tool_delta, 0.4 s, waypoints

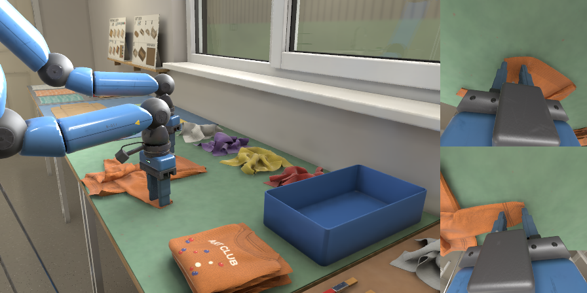R -156 414 817, 0 100 0, 68 0 -74, 35. L -187 397 1155, 0 100 1, 87 1 -50, 28. Base. Camera 1209, 0 32 95, 100 0 0

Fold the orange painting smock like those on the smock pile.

R500497503500500500490 B500500500
